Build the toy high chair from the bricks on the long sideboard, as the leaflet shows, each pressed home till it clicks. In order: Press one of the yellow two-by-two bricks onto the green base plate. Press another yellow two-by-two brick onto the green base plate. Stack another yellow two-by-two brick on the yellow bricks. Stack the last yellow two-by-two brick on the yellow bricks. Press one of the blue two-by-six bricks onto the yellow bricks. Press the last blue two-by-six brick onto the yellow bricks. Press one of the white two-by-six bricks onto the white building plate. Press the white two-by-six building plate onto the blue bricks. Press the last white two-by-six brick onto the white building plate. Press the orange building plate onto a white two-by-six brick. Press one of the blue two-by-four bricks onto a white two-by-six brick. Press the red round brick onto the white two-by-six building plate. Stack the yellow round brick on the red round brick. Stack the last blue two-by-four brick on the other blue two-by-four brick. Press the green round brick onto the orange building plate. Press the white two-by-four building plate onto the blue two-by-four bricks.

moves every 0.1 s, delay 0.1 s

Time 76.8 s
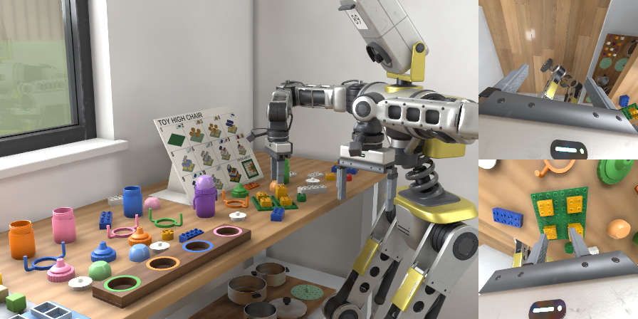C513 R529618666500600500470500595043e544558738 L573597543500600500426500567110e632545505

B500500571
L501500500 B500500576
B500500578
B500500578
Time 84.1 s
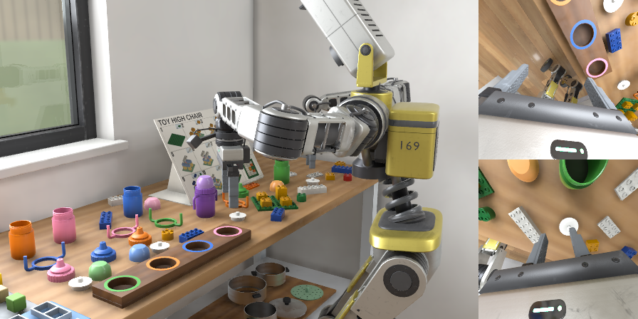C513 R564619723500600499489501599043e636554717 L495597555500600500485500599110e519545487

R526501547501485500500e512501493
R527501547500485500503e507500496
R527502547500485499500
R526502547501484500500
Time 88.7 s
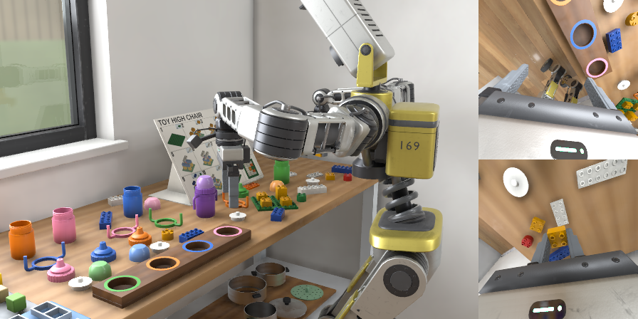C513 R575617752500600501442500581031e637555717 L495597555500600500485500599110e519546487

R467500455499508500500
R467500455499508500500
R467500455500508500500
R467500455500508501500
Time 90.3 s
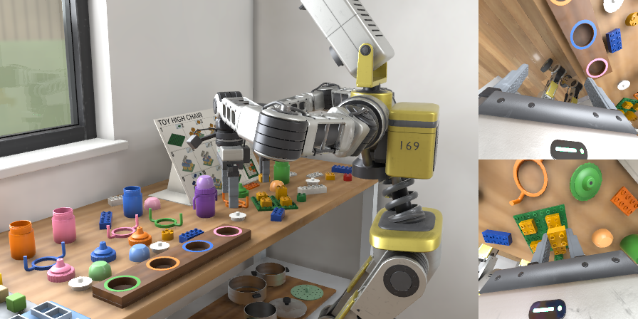C513 R520621678501600500483500599031e577559721 L495597555500600500485500599110e519546487

R499518498
R500510500
hold
hold
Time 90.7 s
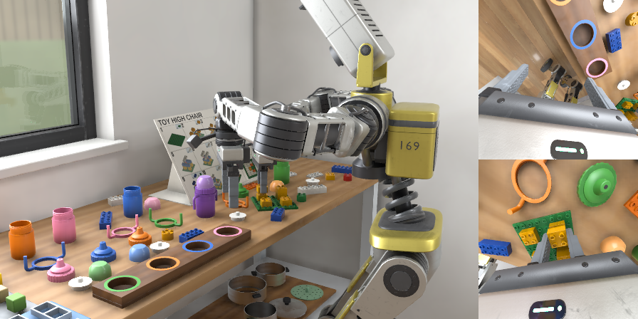C513 R518628676500600500484500599031e575562720 L495597555500600500485500599110e519546487

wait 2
R500501500
R500502500
R500503500
R500503500
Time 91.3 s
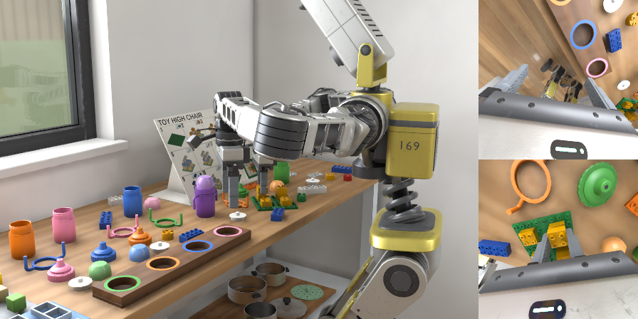C513 R518629676500600500484500599031e575562720 L495597555500600500485500599110e519546487

R500504500
R500505500
R500507500
R500509500
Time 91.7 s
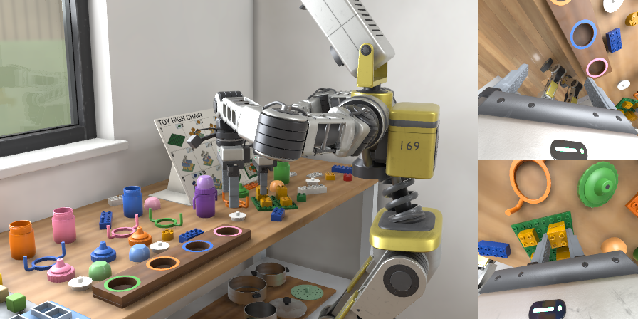C513 R518630676499600500484500599031e575563720 L496597555500600500485500599110e519546487

hold
hold
R501502500
R501499500500500499512
R501498500
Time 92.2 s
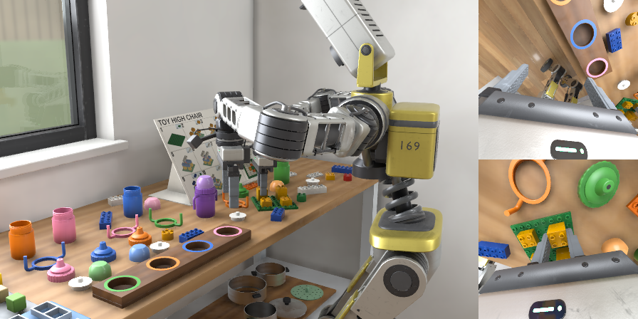C513 R518630676499600500484500599031e575563720 L495597555500600500485500599110e519546487

hold
hold
R499498500
R499487500
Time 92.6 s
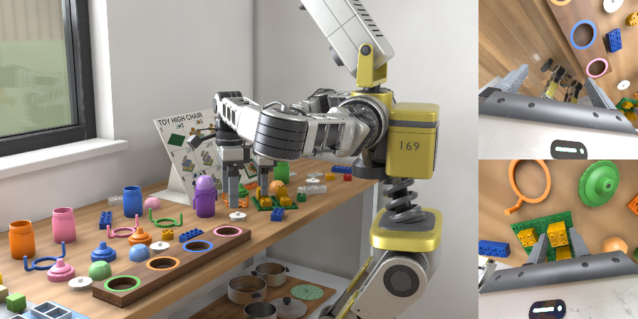C513 R519630676500600500484500599043e575563720 L495597555500600500485500599110e519546487

R501476501
R510475506500498500500
R520480513500495500500
R533487522500492500500
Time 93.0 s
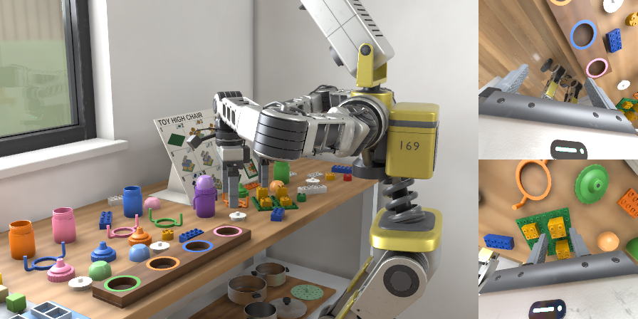C513 R520622677500600500483500599043e577560721 L495597555500600500485500599110e519546487

R542492527500490500500
R547497530500489500500
R547500531500488500500
R547501531500488499500
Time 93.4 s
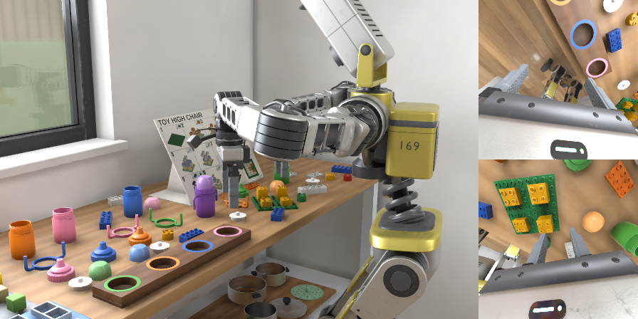C513 R537618688499600500469500595043e599558725 L495597555500600500485500599110e519546487

R547501531500488499500
R546502532500488500500
R544502534500488500500
R543502536500488499500e552496478
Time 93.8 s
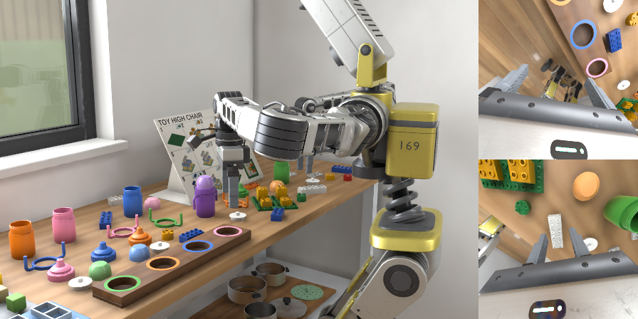C513 R557618702499600500453500588043e627556721 L495597555500600500485500599110e519546487

R542502538500488499500e546499476
R540502540500488500500e538499475
R538502541500488500500e530498478
R536502543500488499500e523499482
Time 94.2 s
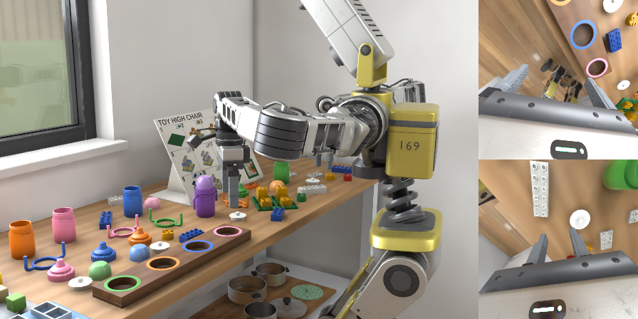C513 R576619718499600500438500578043e647554710 L495597555500600500485500599110e519546487

R534501544500487499503
R533501546501487500500
R531502547501488500500
R529502548500488500500e500503501
